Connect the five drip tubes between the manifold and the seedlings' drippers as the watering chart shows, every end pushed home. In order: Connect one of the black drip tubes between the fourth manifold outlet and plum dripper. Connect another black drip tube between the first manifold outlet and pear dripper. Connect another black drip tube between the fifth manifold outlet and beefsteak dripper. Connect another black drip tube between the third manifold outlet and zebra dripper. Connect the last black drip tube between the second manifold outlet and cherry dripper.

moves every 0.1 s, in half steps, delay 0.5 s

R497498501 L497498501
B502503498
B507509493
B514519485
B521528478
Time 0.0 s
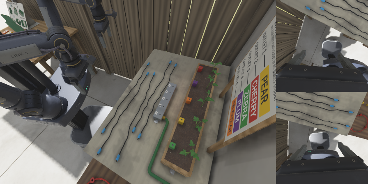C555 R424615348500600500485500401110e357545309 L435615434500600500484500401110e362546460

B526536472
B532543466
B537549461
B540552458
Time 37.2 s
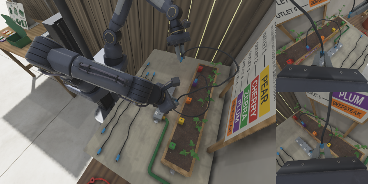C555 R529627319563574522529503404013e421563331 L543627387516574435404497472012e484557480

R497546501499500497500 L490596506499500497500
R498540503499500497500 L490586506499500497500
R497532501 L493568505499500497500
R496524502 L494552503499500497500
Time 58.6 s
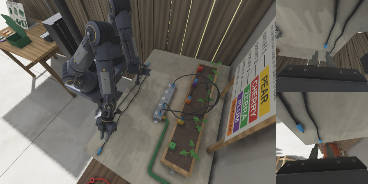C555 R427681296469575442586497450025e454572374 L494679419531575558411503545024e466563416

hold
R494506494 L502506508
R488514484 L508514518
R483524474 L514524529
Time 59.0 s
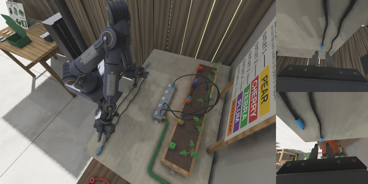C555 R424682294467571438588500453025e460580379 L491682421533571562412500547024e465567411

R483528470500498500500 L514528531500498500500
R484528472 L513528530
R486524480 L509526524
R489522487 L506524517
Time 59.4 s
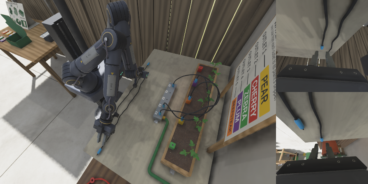C555 R423683293467571438588500453025e461583377 L492683423533571562412500547024e466568411

R493520492 L505520512
R496516495 L502516508
R498512496 L501512505
hold
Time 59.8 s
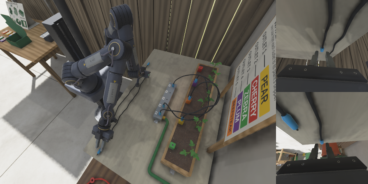C555 R420689287467571438588500453025e466593373 L495689428533571563411500546024e469572409

L501500503
hold
R497502498500500500475 L501502503500500500475
hold
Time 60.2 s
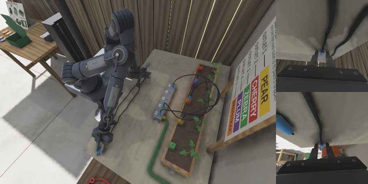C555 R419693286467571438588500453025e468598371 L496693430533571563411500546024e470575407

hold
hold
R498502499
hold
R500498500501500498500 L499496502497500501500
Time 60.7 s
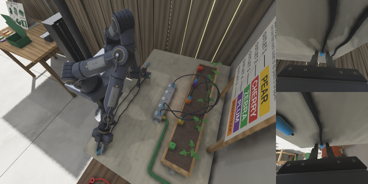C555 R419693286467571438588500453022e468598371 L496693430533571563411500546025e470575407

R500490500502500497500 L500488500495498501500
R501474503507504492500 L498474499490496501500
R501456507511508488500 L498458496483492502500
R502446508516510484500 L494446494477490503500
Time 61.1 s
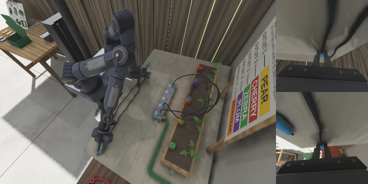C555 R419693285467571438588500453013e468598371 L496693430532571563411500546012e470575407

R506442510520512481500 L495440493474490506500
R506436513522512478500e336358428 L495436488471488507500
R509432517523514476500e324386446 L496432482469486506500
R514432524523514476500e324416462 L499432474468486505500
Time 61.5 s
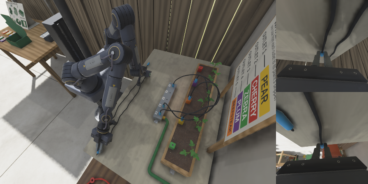C555 R420688286469575442587498451013e461585365 L496688429530576558410502543012e471568414

R519428531524516474500 L507428460465486505500
R520428537524516474500 L515428449467486506500
R522430538524516474500 L525428440467484506500
R527430538524516474500 L533430434465484505500
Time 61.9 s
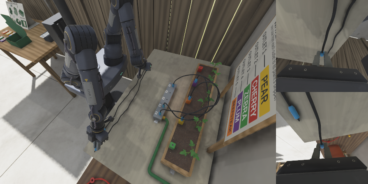C555 R421676288477587456582493443013e430556352 L495675426522587544406506535012e470554434

R534428538526518474500 L541426429465484505500
R541430533526516474500 L541428429465484505500
R553432523524516474500 L541430431465484505500
R567432515524516474500 L541432431465484505500
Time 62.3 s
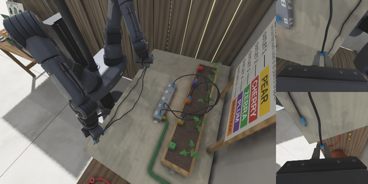C555 R425661295490596474573489433013e397546350 L498660416515596523403509522012e468548453

R582434505523516476500 L540434433468486505500
R594438496523516476500 L539434435468486505500
R601442493521516475500 L537440436468484505500
R602448491521516475500 L536446437466484504500
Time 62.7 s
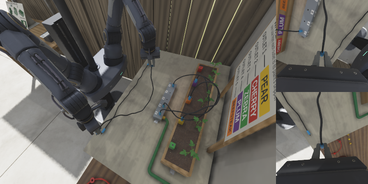C555 R434646301506599491562489422013e382545351 L507645401509600500401509508012e468547460

R602458491522516473500 L536456437467486502500
R603468492520516472500 L538466437467486502500
R604478490519516471500 L537478436465484501500
R607484490520518470500e559520476 L535486439463484500500
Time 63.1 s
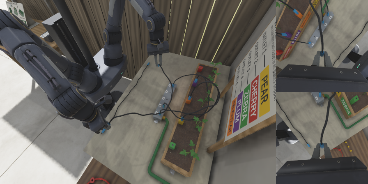C555 R453633301523597506551493414013e390546349 L515632387507597477400506495012e470548462

R608492488520518470500 L528492442464484498500
R608496483516516472500 L523496447467486497500
R606500475513512477500 L517502459473488499500
R603504469508508482500 L509510475480492498500
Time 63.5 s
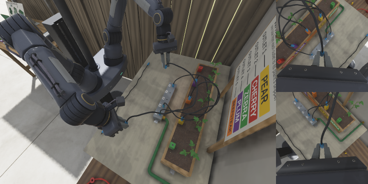C555 R475626298542589516540498408013e401549345 L523624373508589456401501484012e474549460

R600514462505506487500 L501528487488496498500
R585524461500504491500 L498548496492498498500
R563536467499502495500 L492574502497500498500
R544546475498502496500 L490592506498500496500
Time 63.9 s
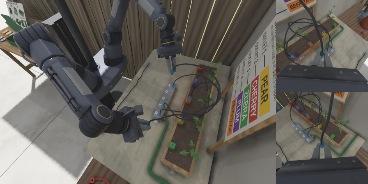C555 R498625294560577521530503405013e414555339 L528624362515577438404497474012e478551459

R524550486498502496500e530534487 L490602506
R510552494498500496500 L489606507498500496500
R502550501498500496500 L490604506
R497546501 L492594507499500497500
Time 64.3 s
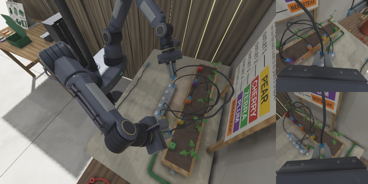C555 R516630287565573522528503404013e427567331 L529634360517573433404497472012e482554458

R496540502498500499500 L493580505499500497500
R497530501498500499500 L493562505
R498518503498500499500 L494542503
R498510503 L496524502
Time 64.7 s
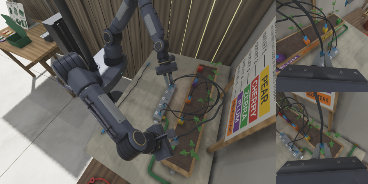C555 R520641284567571521528501404013e432572328 L527656361519571432404498472012e493563456

L498510503
R497500501
hold
hold
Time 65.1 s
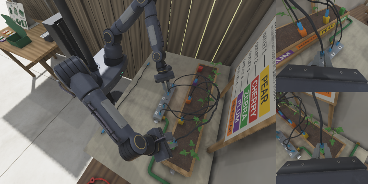C555 R520648284568571520528500404013e432574326 L526670361519571432404499472012e501572454

hold
hold
hold
hold
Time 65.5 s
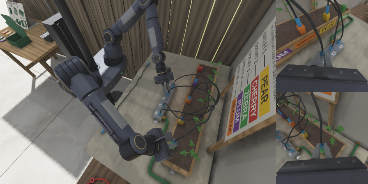C555 R520649284568571520528500404013e432574326 L525671361519571432404499472012e502573454

hold
R498508503 L499508502
R500518504 L499518502
R500528504 L500528500
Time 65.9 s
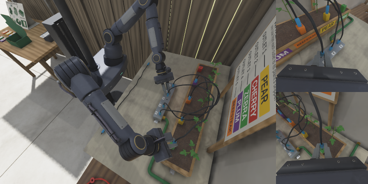C555 R520649284568571520528500404013e432575326 L525671361519571432404499472012e502573454

R500532504 L500530500498500499500
R500528504 L499526502
R500520504 L498522503
R498516503 L499518502
R497516501 L499516502
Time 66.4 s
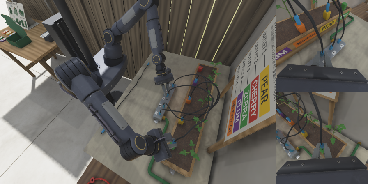C555 R520652285568571520528500404013e433576325 L526675361519571432404499472012e504575453

R497516501 L499516502
R499520502 L499520502
R499524502500500500500 L499522502
R499524502 L499524502
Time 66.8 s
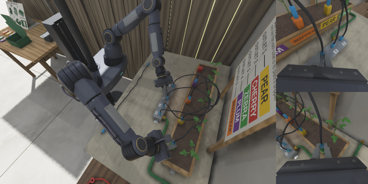C555 R520658285568571520528500404013e433578324 L526680361520570432404500472012e507580453

L499520502
R499510502 L499508502
R499504502 L499504502
R499500502 L499500502
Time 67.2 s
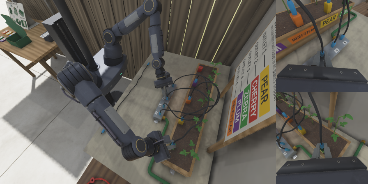C555 R520659285569570520528500404013e433579323 L525682361520569431404500472012e509582453

hold
hold
R499500502499500502512 L499500502503500499512
hold
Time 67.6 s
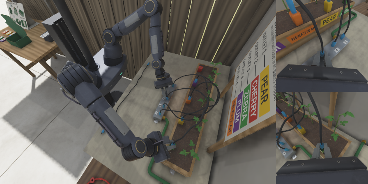C555 R520661285569570520528500404013e433580323 L525683361520570431404500472012e509583453

L499500502500500500500
hold
hold
hold
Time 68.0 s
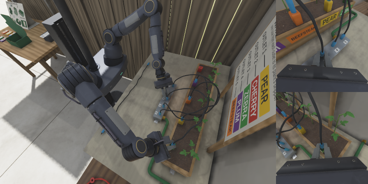C555 R520661285568570520528500404013e433579323 L526683361520570432404500472012e508582452

hold
hold
L499498502e494494490
Le491490483
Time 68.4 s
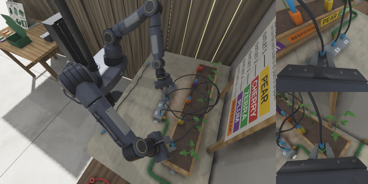C555 R520661285568571520528500404025e434580323 L526684361520570432404500472024e509583452

hold
Le491492483
hold
R493492501 L497494505503500499500
R485482498497500501500 L496488511
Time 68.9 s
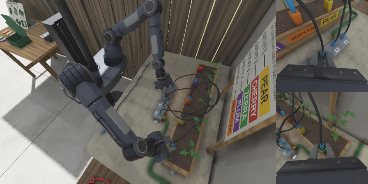C555 R520661285568571520528500404025e434579323 L526683361520570432404500472024e507581451

R469468494495498504500 L493478521504502500500
R457456491494496506500e485470514 L491470532507504499500
R443442486493496508500 L489462540510504499500
R435438488492496509500 L486458545513504498500
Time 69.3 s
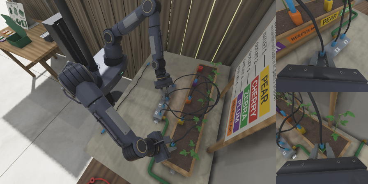C555 R520661285568571520528500404025e433579323 L526683361520570432404500472024e505579448

R430442494489494515500 L480458551517506498500
R427456507487492518500 L475462557522508498500
R425472522484488521500 L472470562527510497500
R424486533480488523500 L468476565531512497500e449456513
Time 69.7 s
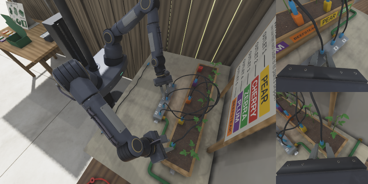C555 R513654283565573519530498405025e429572326 L524678366519573435404501474024e502572453

R424492540478486527500 L466478568534514496500
R424494544479486529500 L466480573534514496500
R424496544477486528500e475462557 L464480572536514497500
R421496545476486530500 L463480573539514497500
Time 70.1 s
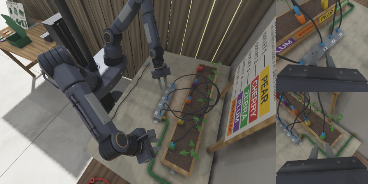C555 R498643283556581515534493406025e421562332 L520670377517581444402506479024e491561458

R424500544476486530500 L464482572537514496500
R426508541477486528500 L468488569537514496500
R432522539477486528500 L473500568537514496500
R434532539477486528500 L474510566537514496500
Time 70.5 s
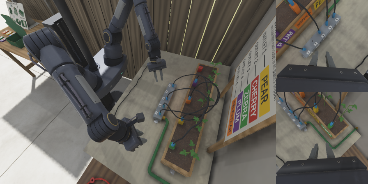C555 R483641291539592507545487412025e414552344 L513666391515592463401512491024e481553461

R438544536478486531500 L478520563537514496500
R442552534479488529500 L482524561537514496500
R444560535477486528500e544500548 L483528559537512496500
R444558535477486528500 L483530559536512497500
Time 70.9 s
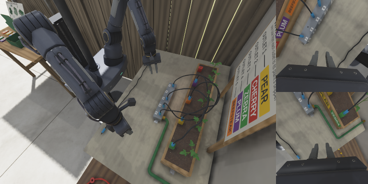C555 R467642299520598493557483419025e407547353 L507663406515598487401516504024e473549463

R444556535477486528500 L483528559534514496500
R444554533477486528500 L484526560534514496500
R442556534477486528500 L483528559537514496500
R444554533478488527500 L483528557537512496500
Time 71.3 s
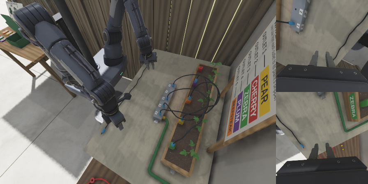C555 R455652307501598479568484428025e410545361 L503667419518598511403516519024e473549457

R444554533478488527500 L483526557535514495500
R446552534478486527500 L484524560534514496500
R451546530479488525500 L485522551531512497500
R456542525483490522500 L486520545529510498500
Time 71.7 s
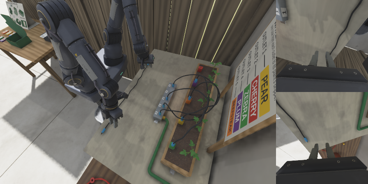C555 R443665313484591462578488438025e426550375 L499673431523591533406512532024e474552446

R469532519488492516500 L491512532520508497500
R476522514491494511500 L492508523515506497500e508524470
R486510508 L493504512
hold
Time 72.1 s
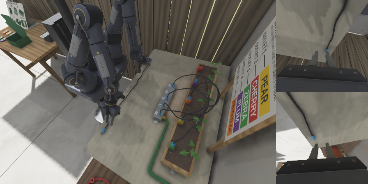C555 R432676320472579446585494448025e445566396 L496679443530580553410505543024e475558431

hold
hold
hold
R495506493 L502506508
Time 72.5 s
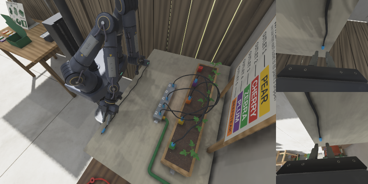C555 R426682324467571437588499453025e452578407 L495682449534571562412501548024e476563424

R488512484 L506514517
R483522474499500502500 L512524528
R479528468 L516528532
R483530470 L514528529
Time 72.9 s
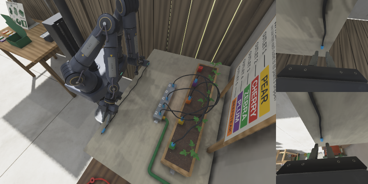C555 R426682324467571438588499452025e452578407 L495682450534571562412500548024e476563424

R487524479 L509524521500500500500
R489522487 L505522515e524526491
R492520491 L505522512e527524497
R495516493 L503516506
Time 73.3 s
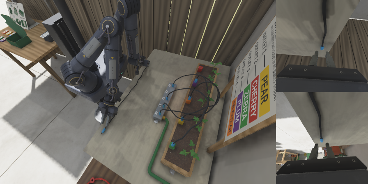C555 R423686320466570437588500452025e458585403 L497686454534571562412500548024e480567422

R496512495 L501510505
L499504502
hold
hold
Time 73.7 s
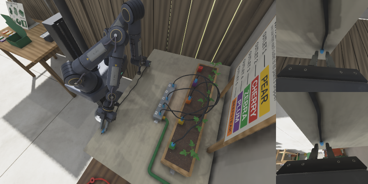C555 R421691316466570437588500452025e463593401 L499691458534571562412500548024e484572420

R497502501502498501476 L499502502500500500476
hold
hold
hold
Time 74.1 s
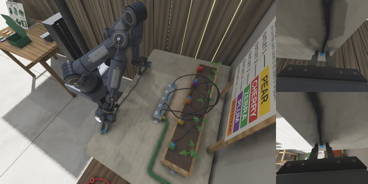C555 R421693315466570437588500452025e464595400 L499693458534571562412500548024e485574419

R497502501
hold
R497500501500502500500 L500500500
R498494503504502498500 L500494500497498501500
